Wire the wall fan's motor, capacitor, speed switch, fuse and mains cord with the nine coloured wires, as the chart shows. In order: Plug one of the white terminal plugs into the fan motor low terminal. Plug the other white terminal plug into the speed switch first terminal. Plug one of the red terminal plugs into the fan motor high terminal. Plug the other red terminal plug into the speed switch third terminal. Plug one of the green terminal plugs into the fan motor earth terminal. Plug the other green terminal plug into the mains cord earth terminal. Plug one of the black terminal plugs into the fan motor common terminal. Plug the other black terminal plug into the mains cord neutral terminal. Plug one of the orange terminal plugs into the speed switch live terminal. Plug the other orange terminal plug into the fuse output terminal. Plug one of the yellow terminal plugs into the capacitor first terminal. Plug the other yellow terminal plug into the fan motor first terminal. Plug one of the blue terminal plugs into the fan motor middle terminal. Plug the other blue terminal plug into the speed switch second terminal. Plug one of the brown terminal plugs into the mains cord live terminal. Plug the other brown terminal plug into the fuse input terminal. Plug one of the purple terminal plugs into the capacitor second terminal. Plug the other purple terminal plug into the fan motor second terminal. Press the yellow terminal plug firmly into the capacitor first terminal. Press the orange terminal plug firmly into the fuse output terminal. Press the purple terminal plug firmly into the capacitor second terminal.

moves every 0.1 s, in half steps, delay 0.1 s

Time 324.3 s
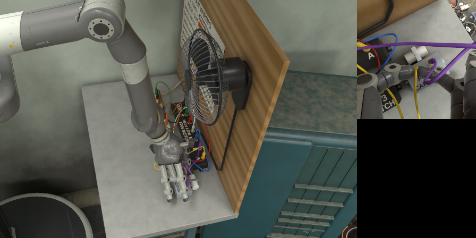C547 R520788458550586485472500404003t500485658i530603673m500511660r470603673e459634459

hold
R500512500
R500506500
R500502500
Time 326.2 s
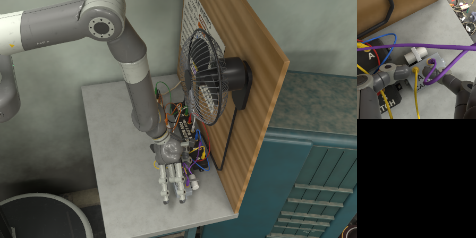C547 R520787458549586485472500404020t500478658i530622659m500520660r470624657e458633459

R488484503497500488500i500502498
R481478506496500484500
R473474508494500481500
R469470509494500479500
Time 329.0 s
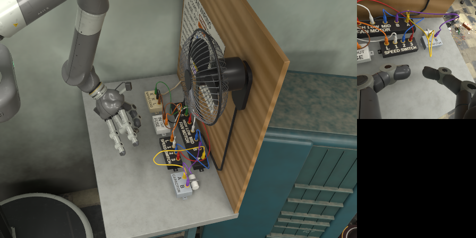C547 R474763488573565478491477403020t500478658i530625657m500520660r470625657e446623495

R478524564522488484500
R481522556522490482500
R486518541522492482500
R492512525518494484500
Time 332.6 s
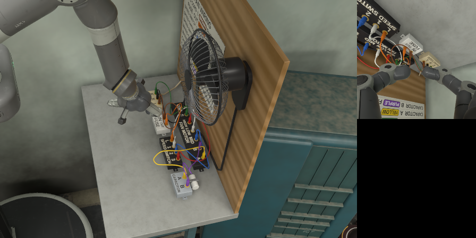C547 R483760506527585545413501550020t500478658i530625657m500520660r470625657e445608450

R550530519504502498500
R550534527
R542536526
R532538523
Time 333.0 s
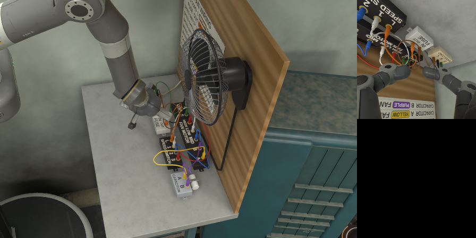C547 R493767510529583548414500552020t500478658i530625657m500520660r470625657e451618450

R522538520
R514536519
R512532517
R509524513
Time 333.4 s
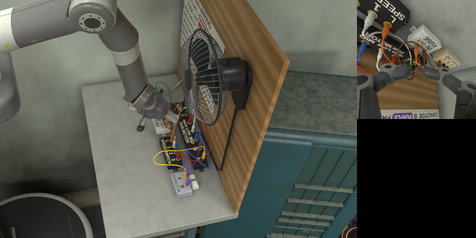C547 R498775515529583548414500552020t500478658i530625657m500520660r470625657e456626454

R503516506
hold
hold
hold
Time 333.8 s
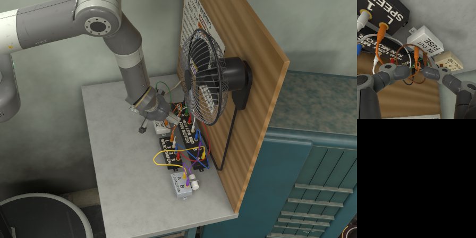C547 R499778516529583548415500552020t500478658i530625657m500520660r470625657e456628456

R500500500
R500502502
R502506504
R505512507
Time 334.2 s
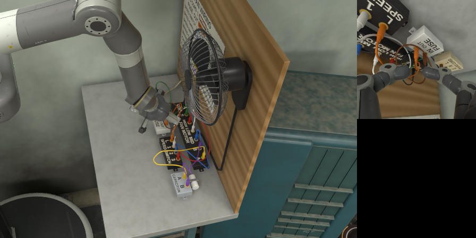C547 R499778517529583548414500552020t500478658i530625657m500520660r470625657e457629457

R507520511
R509524513e509526511
R509526515e509528511
R509526515e509526515
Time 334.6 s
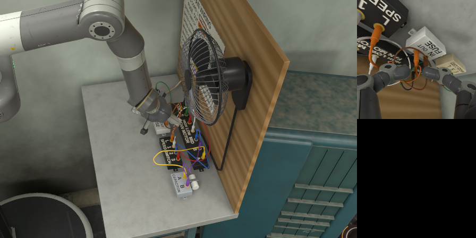C547 R501783519529583548414500552020t500478658i530625657m500520660r470625657e458634459

R505522513e507522513
R505516509
hold
hold
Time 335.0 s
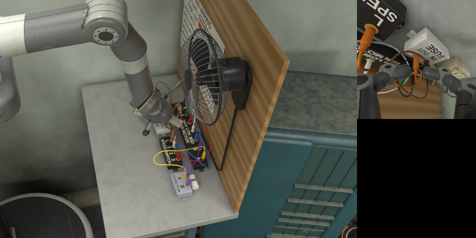C547 R502787521529583548414500552020t500478658i530625657m500520660r470625657e460638460

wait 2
Rt500504500m500496500
Rt500505500m500495500
Rt500505500
Rt500504500m500495500
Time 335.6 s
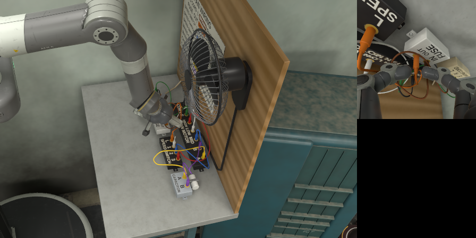C547 R502787521529583548415500552013t500481658i530625657m500517660r470625657e460637460

Rt500503500m500495500
Rt500503499m500495500
Rt500504499m500495500
Rt500504500m500500501
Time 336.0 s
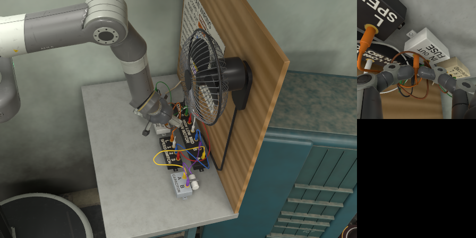C547 R502787521529583548415500552004t500484658i530625657m500512660r470625657e460637460

Rt500502498i500499501m500495497r500499501
Rt500508495i500494505m500486492r500494505
Rt500513491i500493506m500478485r500493506
Rt500514491i500493506m500476484r500492506
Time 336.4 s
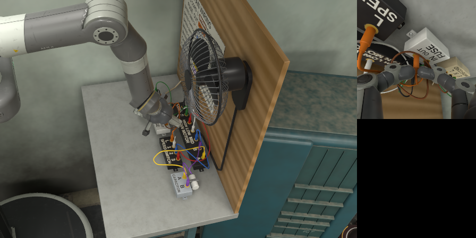C547 R502787521529583548415500552003t500485658i530622660m500512660r470621660e460637460

Ri500492506r500492506
Ri500492506r500492506
Rt500515490i500492506r500492505
Ri500492505r500492505
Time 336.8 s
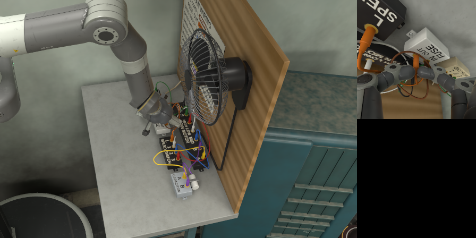C547 R502787521529583548415500552003t500485658i530612667m500512661r470612667e460637460

Ri500492505r500492505
R500502500r500492505
R500504500i500494503r500492505
R500508498
